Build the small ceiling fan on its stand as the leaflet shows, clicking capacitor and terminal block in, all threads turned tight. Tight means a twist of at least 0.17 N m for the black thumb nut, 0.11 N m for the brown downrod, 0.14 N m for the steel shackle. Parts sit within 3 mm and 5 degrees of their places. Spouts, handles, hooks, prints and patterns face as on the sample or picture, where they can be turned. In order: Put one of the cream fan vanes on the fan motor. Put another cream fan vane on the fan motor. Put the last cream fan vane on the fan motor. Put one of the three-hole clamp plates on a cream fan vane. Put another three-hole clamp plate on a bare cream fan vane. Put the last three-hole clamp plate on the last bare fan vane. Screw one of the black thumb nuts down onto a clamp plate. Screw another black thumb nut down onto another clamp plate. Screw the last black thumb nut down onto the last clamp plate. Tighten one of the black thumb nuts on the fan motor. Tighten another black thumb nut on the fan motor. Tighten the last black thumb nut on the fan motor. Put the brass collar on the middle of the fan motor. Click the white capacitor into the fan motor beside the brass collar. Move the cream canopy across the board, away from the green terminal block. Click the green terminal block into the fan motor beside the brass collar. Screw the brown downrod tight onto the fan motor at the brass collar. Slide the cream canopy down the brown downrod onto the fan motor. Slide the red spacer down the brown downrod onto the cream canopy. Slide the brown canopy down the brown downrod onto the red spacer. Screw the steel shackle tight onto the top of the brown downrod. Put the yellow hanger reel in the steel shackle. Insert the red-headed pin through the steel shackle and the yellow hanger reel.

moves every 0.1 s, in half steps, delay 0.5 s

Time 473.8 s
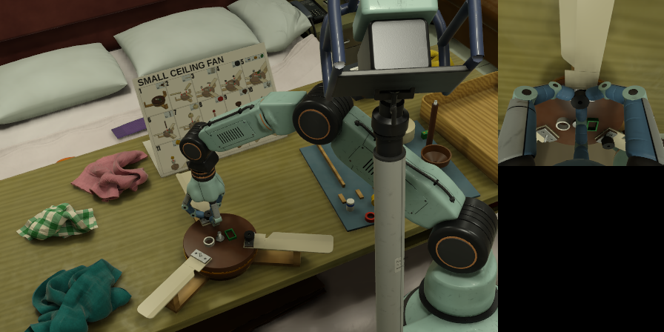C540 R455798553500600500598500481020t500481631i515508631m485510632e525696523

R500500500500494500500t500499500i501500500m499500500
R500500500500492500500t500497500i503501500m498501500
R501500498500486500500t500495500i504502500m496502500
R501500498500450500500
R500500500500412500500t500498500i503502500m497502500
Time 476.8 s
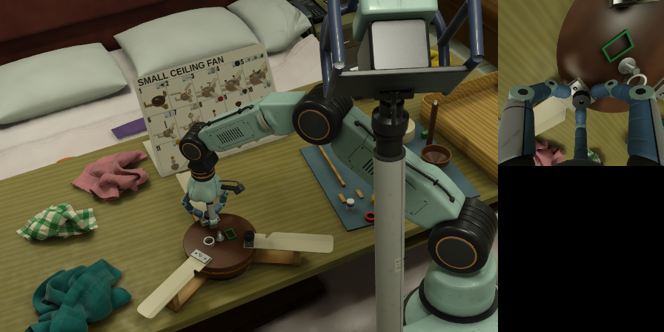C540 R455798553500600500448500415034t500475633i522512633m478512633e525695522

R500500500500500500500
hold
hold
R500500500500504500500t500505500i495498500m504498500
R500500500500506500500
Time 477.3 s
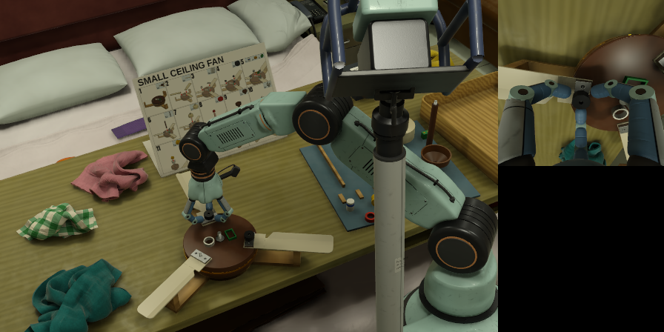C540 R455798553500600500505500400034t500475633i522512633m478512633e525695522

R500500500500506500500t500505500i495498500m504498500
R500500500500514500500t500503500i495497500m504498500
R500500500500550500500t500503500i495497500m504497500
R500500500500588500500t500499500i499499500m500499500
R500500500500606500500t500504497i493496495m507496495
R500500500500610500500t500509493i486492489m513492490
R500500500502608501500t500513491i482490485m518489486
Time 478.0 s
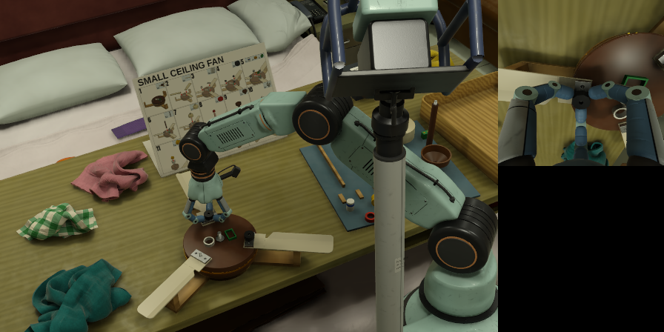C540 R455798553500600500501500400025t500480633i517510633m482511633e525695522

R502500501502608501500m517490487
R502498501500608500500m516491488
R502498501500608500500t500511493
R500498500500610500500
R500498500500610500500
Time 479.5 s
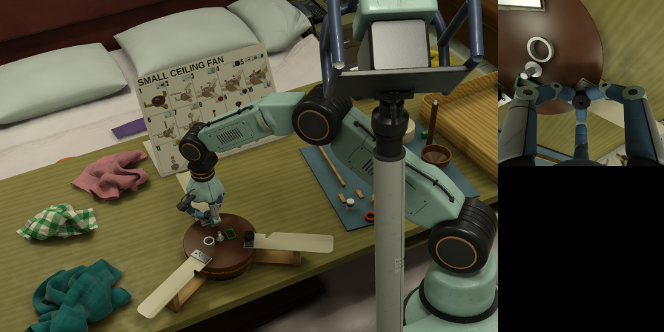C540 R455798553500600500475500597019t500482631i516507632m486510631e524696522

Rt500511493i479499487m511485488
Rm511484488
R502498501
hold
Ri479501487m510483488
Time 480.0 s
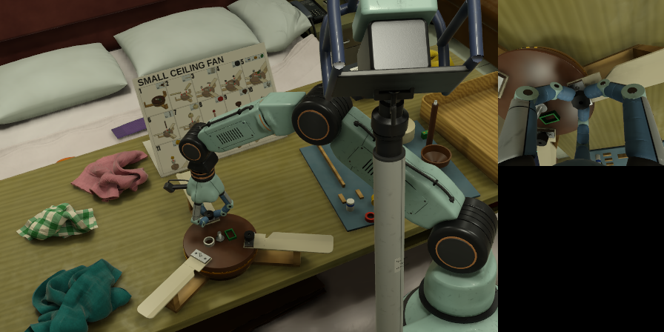C540 R454798553500600499551500586019t500482631i517503631m488512631e524696523

R504496501
hold
Ri478501487m510482488
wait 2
Rt500506497i489499494m507493495
Rt500501500i500499500m501500500
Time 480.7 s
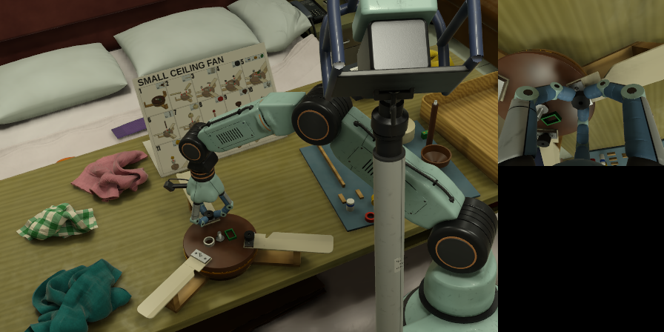C540 R455798553500600499551500586019t500483631i516504631m487511631e525696523

Rt500498500i502501500m499501500
Rt500496500i503502500m497501500
Rt500493500i505506499m493501499
Rt500493500i505507500m492501500
Rt500496500i503506500m494500500
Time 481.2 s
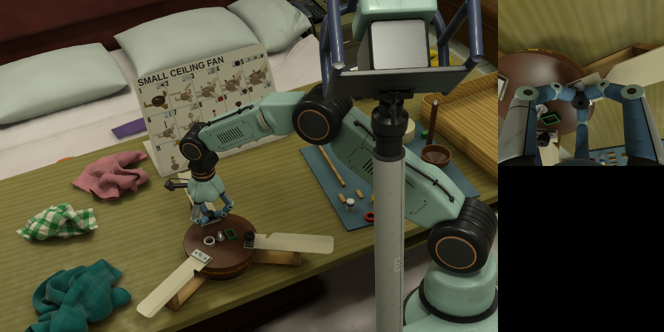C540 R455798553500600499551500586019t500482632i516504632m486512632e525696523

Rt500499500i501504501m497500501
hold
hold
hold
hold
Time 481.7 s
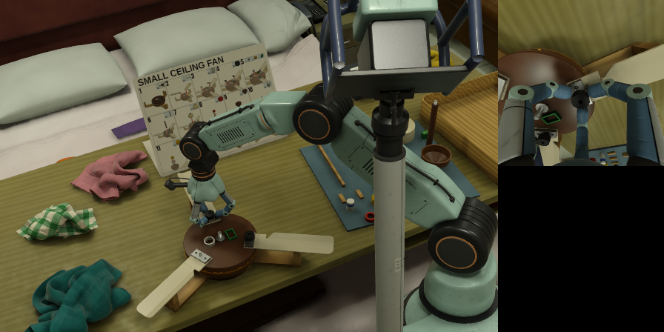C540 R455798553500600500552500585034t500474632i522510632m480513632e525695523

R498502499
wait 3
R500484500
R500468500
R500458500
R500462500
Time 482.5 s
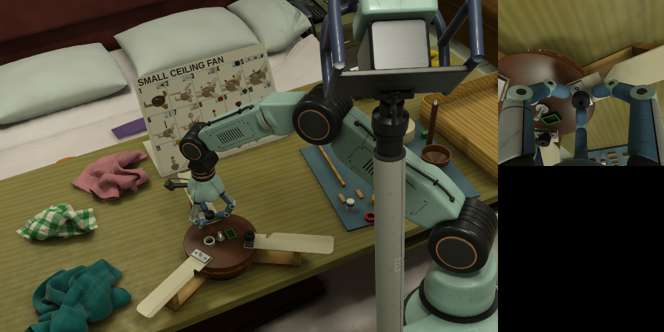C540 R455798553500600500552500585036t500474632i523512632m478513633e524696523

R500476500
hold
hold
hold
Rt500498502i501501502m498501502
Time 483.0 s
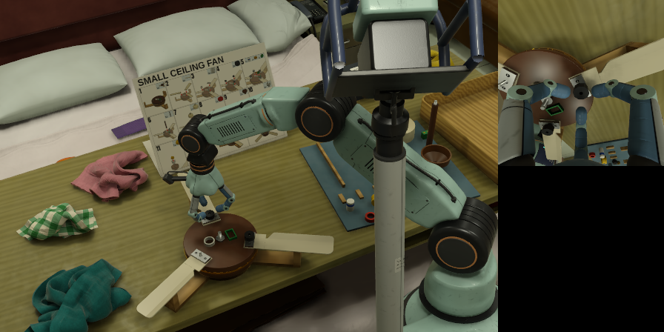C540 R455790553500600500552500585036t500474632i523512632m478513633e526692522

Rt500487510i512507510m488506510
Rt500468516i529518516m470517516
Rt500456513i540523512m460523512
Rt500460505i536521504m464521504
Rt500474498i523513498m477513498
Rt500487498
hold
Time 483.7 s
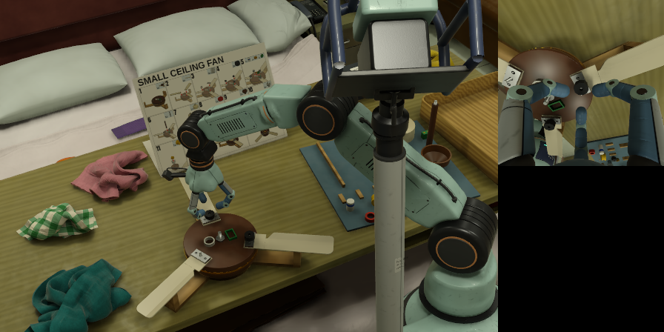C540 R455789553500600500552500585050t500467639i529516639m471517639e527692521

hold
R507484503500498500500t500507500i493496500m506496500
R521472506500494500500t500513500i489494500m511494500
R550478516500492500500i490494500m510494500
R575490522500490500500t500509500i490495500m509495500
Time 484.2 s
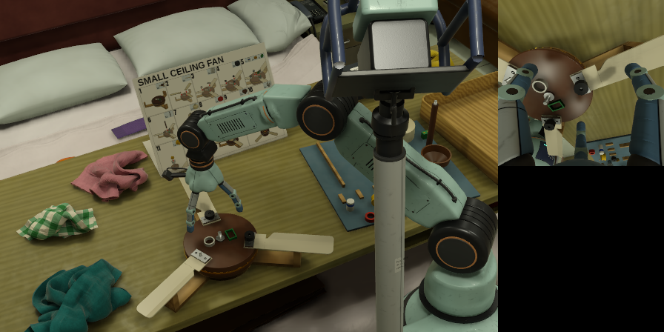C540 R455789553500600500552500585142t500419647i570540647m430540647e527692521

R592496528500490500500t500506500i490494500m510495500
R599498531500490500500t500505500i490494500m510494500
R602498530500492500500t500505500i490494500m510495500
R598498529501492498500t500507500i490494500m510494500
R594498529501490498500t500508500i490494500m510494500
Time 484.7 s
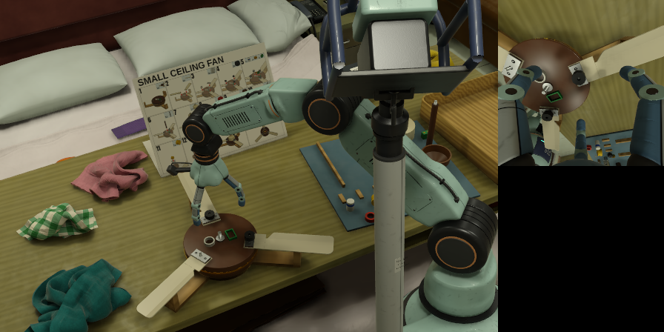C540 R462785556500600500548500588123t500430647i560534647m440535647e534685522

R590500528499490497500t500508500i490494500m510494500
R588502527501492498500t500508500i490494500m510494500
R586506526500492500500t500509500i489494500m510494500
R585508525500492500500t500509500i489494500m511494500
R582508527501492498500t500511500i489494500m511494500
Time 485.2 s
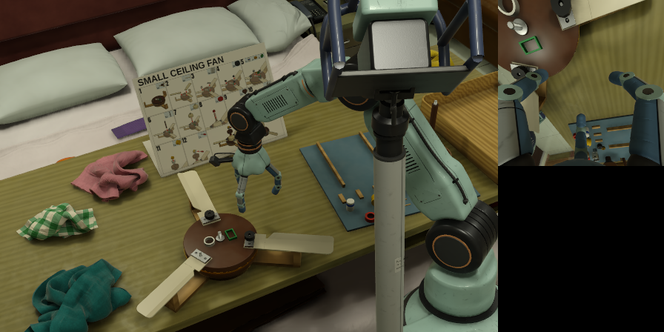C540 R489785564499600500540500592094t500440647i545526647m454527647e549674524

R578510525501492498500t500512500i495497500m506496500
R577512522500494500500t500513500i495497500m505497500
R575514522500494500500t500514500m503498500
R575514524501492498500t500505498i493496498m507496498
R573516523501492498500t500513495i482490492m519489492
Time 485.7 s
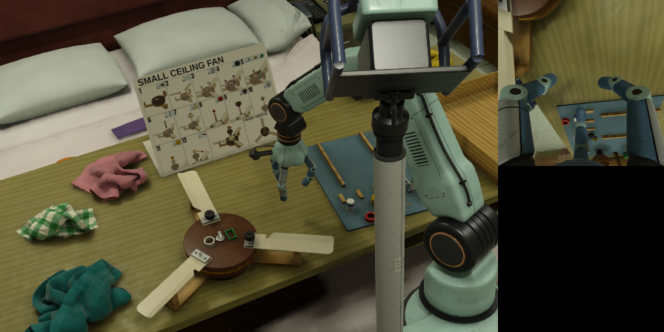C540 R512786571499600500532500595063t500453647i530517647m469518647e560668525

R571516522501494498500t500503500i501500500m501500500
R570518519501494498500i505503502m496503502
R567518521500494500500
R565518520500494500500
R565518520501492498500m498501500
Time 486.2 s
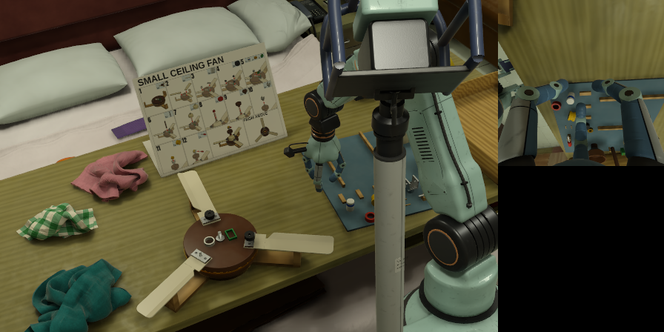C540 R533790578499600501526500597038t500470646i522512646m478513646e568667527

R563518519501492498500
R563520519500494500500
R560518518500494500500
R556516516501494498500
R550516514501494498500
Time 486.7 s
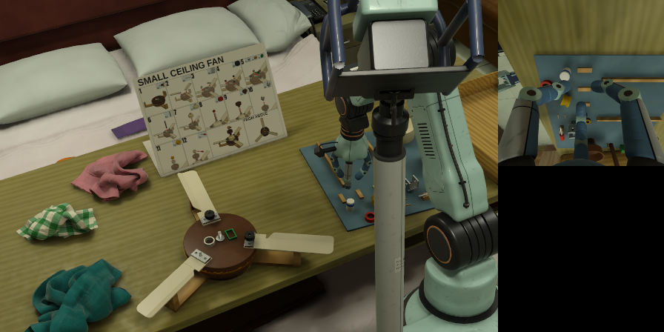C540 R551795584499600500520500598038t500473647i523513647m477514647e574668531

R546514514500492500500
R540512512500492500500
R537512510501492498500
R529508509501492498500
R519506506500494500500
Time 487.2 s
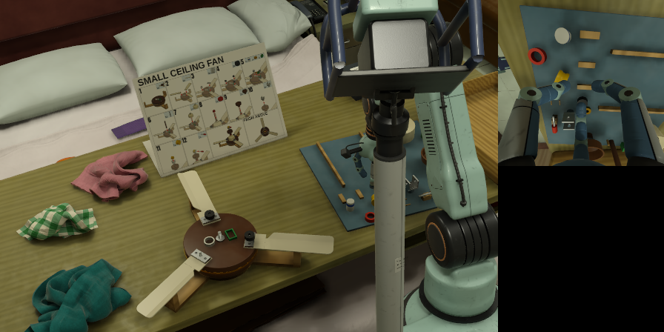C540 R568800589499600501513499599038t500473647i523514647m477514646e579670536

R512504503500496500500
hold
hold
R499500502
hold
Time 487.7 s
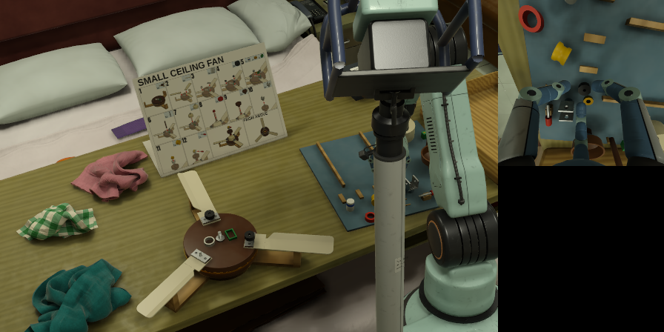C540 R577802592500600501506499600038t500473647i523514647m477514646e582672540

hold
hold
R500510500
R502522501
R502530501500498500500
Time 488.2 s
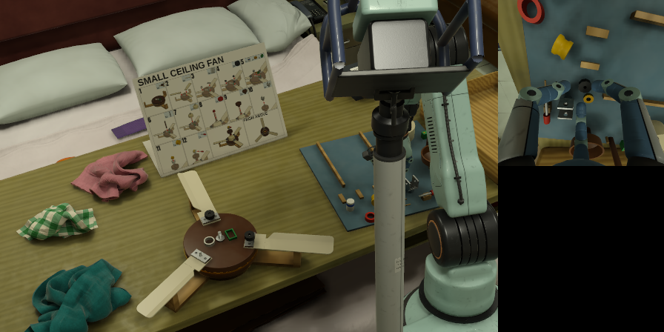C540 R578803592500600501505499600038t500473647i523514647m477514646e583672540

R500532500
R498526499
R500518500
hold
R500502500
hold
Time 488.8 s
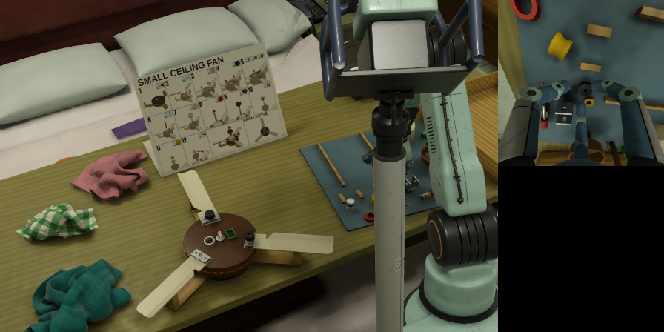C540 R579808592500600501504499600038t500473647i523514647m477514646e582675544

hold
Rt500506500i496497500m504497500
hold
Rt500506500i495497500
Rt500506500i495498500m504498500
Rt500506500i495498500m504498500
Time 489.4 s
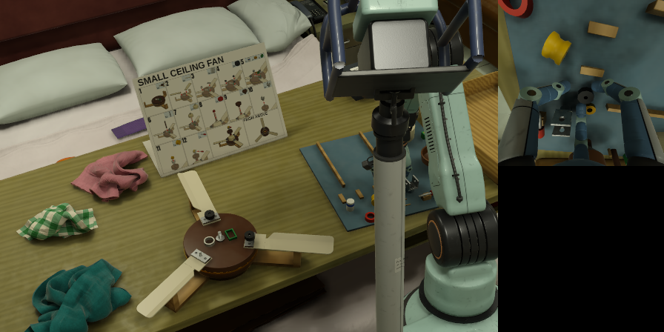C540 R578811592500600501504499600038t500473647i523514647m477514646e582676545

Rt500506500i499500500m500501500
Rt500506500m500501500
Rt500506499
Rt500506499
Rt500506500
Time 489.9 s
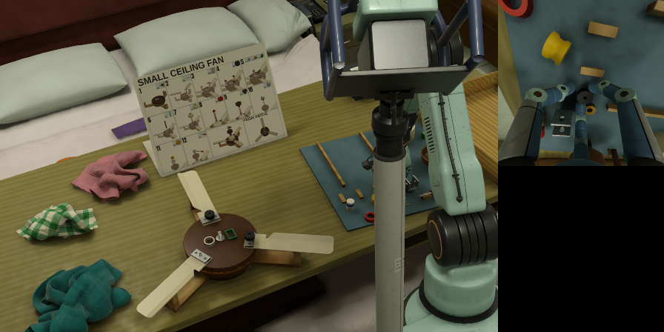C540 R578811592500600501504499600025t500482647i519510647m480511647e582676545

Rt500502499i495497498m504497498
Rt500503497i491495496m509494496
Rt500501498i493496497m508495497
Rt500503498m508496497
Rt500504498i493498497m509497496
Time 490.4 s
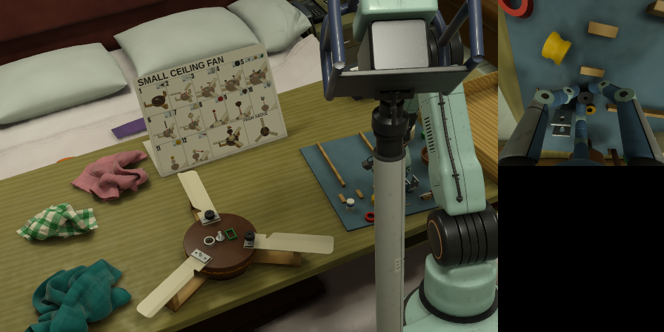C540 R578811592500600501504499600021t500490647i519511647m480512647e582676545

Rm509496496
hold
R500496500i492498497
R498480499500498500500
R494462498500492500500
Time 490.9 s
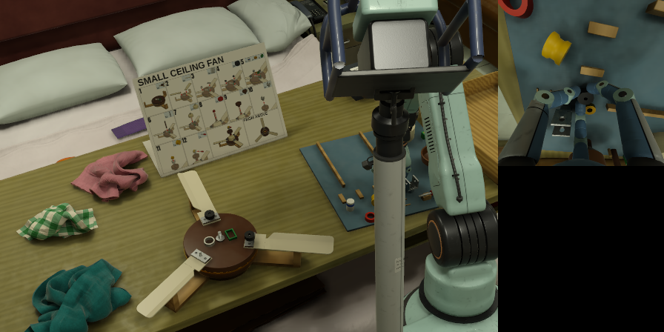C540 R578811592500600501504499600018t500490646i517509646m481510646e582676545

R474454485500464500500
R450454474500436500500
R429458463500426500500i492498497m510496496
R418460456498424499500t500505498i491498497m511496496
R411460453498422499500t500506497i489497496m512495495
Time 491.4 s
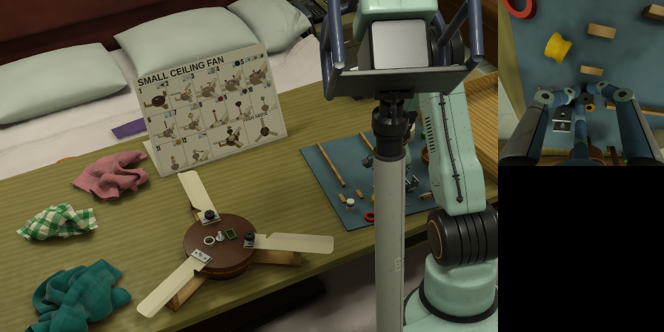C540 R578807592500600501501499600018t500491646i517509646m481510646e582674542

R411460453499422502500i489496495m513495495
R413460454499424502500
R413460454498422499500
R411462453498424499500
R409464453497424501500m513495494
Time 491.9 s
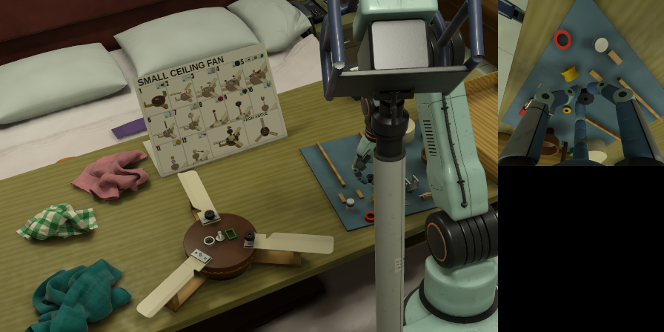C540 R559795582500600501439500579017t500491645i517510646m481510646e576666530

R409468453499424502500
R409474453499424502500
R406480449497422501500
R406484449497424501500
R407490452499424502500
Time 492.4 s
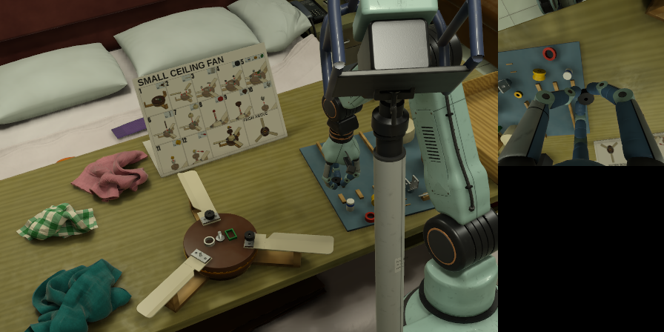C540 R535785569500600500402500519017t500492645i516509646m481510646e571662519

R405494451499424502500
R404500449499424502500
R406504449499424502500
R408510450500422500500
R408514450500424500500t499504498i489497495
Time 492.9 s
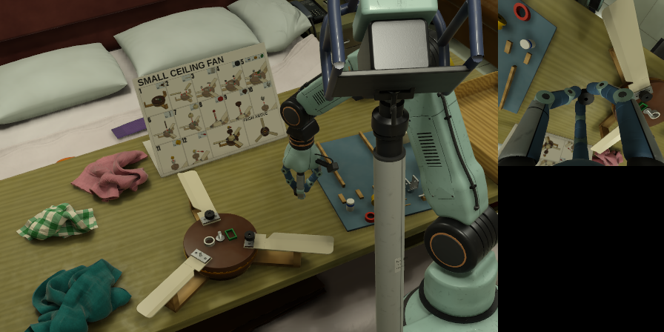C540 R511779555500600500414500449017t500492645i517509646m481510646e563663515

R406518449497424501500
R407520452497424501500
R409522453499424502500
R414522452499424502500
R422518458499424502500
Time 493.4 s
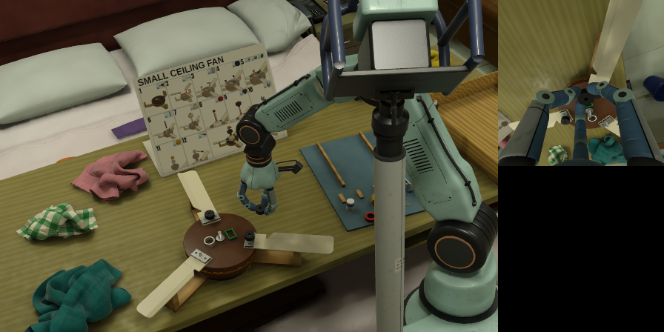C540 R485781541501600501470501405017t500491645i516509646m481510646e549669513

R432516464499424502500
R444514469499424502500
R454512475499424502500
R468508483499428502500
R478504489499436502500
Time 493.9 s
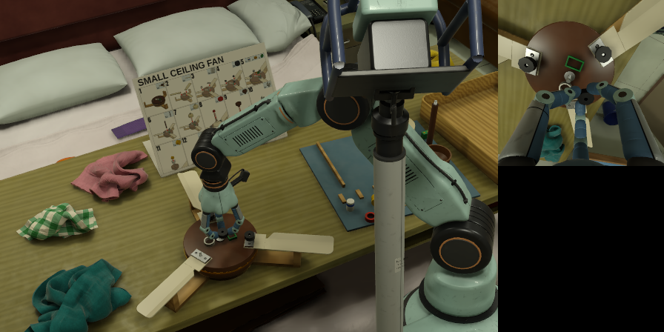C540 R461786528501600500541500409017t500491645i516509646m481510646e532680510

R488502493499458502500
R494502498499480502500
Rt499502499i491498496m512497495
R500500500500498500500t499501499i492499497m510498496
Rt499501499
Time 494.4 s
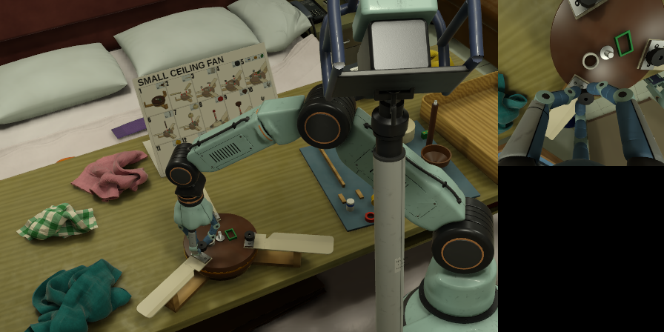C540 R450789522500600500589500455017t500491645i516509646m481510646e525686507

Rt499502499m511497495
Rt499502500m512496495
hold
Rt499502499m511497496
Rt499502499
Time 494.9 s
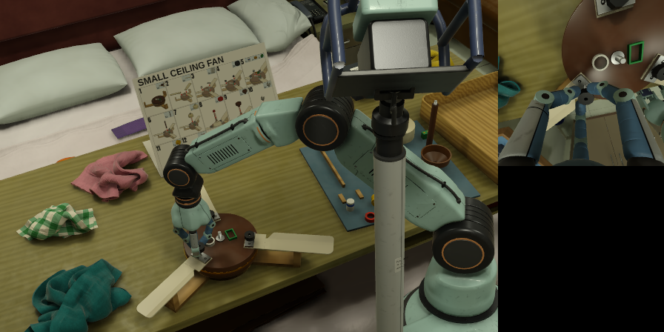C540 R449789521500600500593500464018t500491645i517509646m481510646e524687507

Rt499502499
R499504502496500500500t499502499
R500510504494500500500t499502499m512496495
R500512504t499502499
R499510502498500499500t499502499
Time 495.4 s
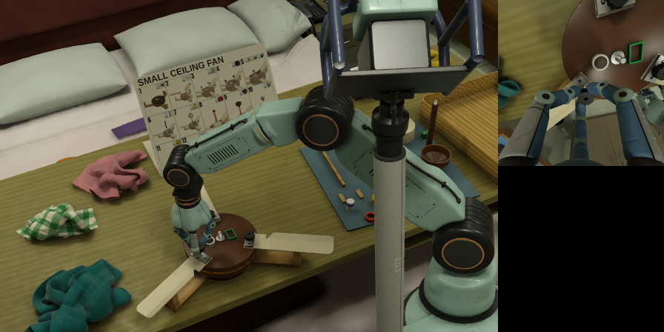C540 R449789521500600500593500463018t500491646i517510646m481510646e524687507

R500508500t499502499m512497495
R500508500t499502499
R500508500t499502499
R500508500t499502499m511497496
R500508500t499502499
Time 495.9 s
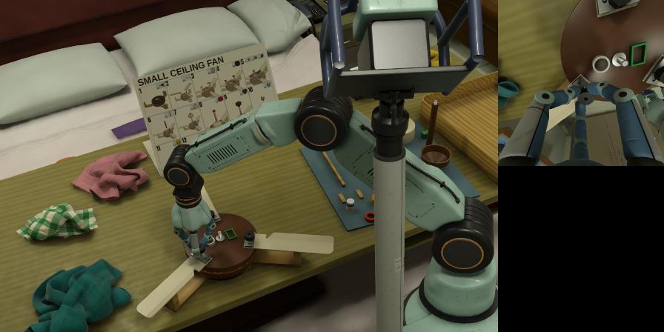C540 R449791522500600497593499464018t500491646i517510646m481510646e523688509

R500506500t499502499
R500504500t499502499
Rt499502499
Rt499502499
Rt499503499i490498497m513496495
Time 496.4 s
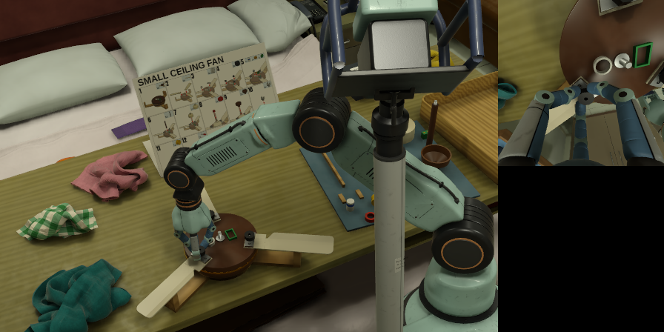C540 R449793522500600497593499463018t500491646i517510646m481510646e523689509

R502502501500506500500t499505498i488497495m516494493
R503502503502546501500t499507497i486496494m518493492
R507502505503590499500t499507496m518493491
R509502506503610499500t499506497i485496494m516494493
R509502504503614499500t499506497
R510500502503614497500t499506497m516495493
R509500499503612497500t499506497
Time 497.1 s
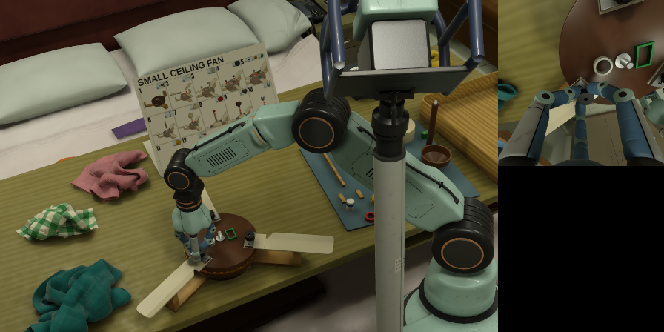C540 R449794522500600497591499458017t500491646i517509646m481510646e523689509

R510502497501612498500
R509502495500614500500
R507500494500614500500
R507500492501614498500
R506502491501614498500
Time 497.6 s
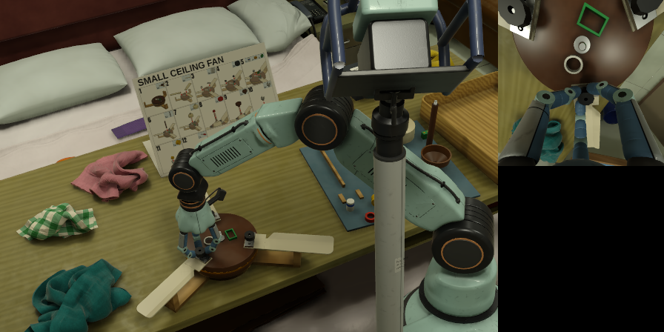C540 R451794523499600500512500401017t500492645i516509646m481510646e524687509

R502502490500614500500t499506497
R500502489500614500500t499506497
R499502491500614500500t499506497
R497502490500614500500t499505497
R495502491500612500500t499505497
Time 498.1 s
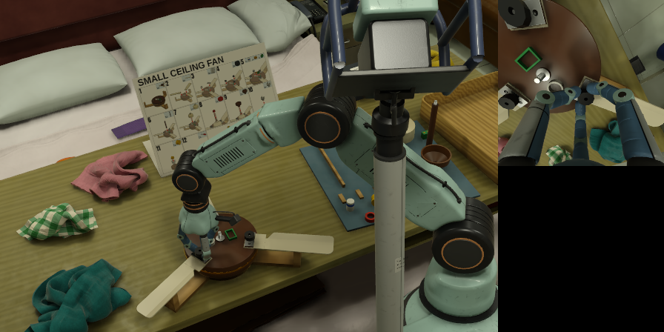C540 R453794522500600500419500441017t500492645i516509646m481510646e525686508

R492502493500614500500t499505497
R491502494500614500500t499505497
R491502496500612500500t499505497
R490502498500614500500t499505498
R491502501500614500500t499505498
